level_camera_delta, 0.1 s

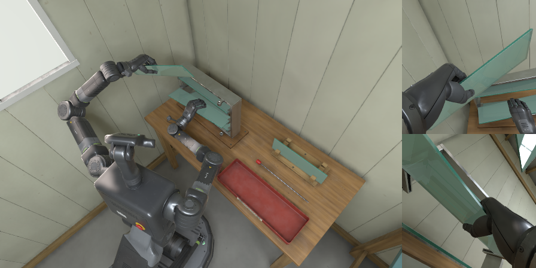R -109 1077 929, 75 31 58, 15 -94 30, 0, tips 16 37 124, 20 53 125, 5 52 124, -12 50 121, -28 51 110. L -306 806 930, 55 81 19, -44 48 -76, 0, tips 14 -38 124, 19 -53 125, 3 -51 126, -13 -49 120, -27 -48 109. Base. Camera 1260, -9 83 55, 99 10 0

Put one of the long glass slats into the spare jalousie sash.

R502498502499502502501t501524490i499489495m500495497r501498499l500500500 L499498499500500500500t501470486i501517492m502509495r501503499l500500500 B500500500
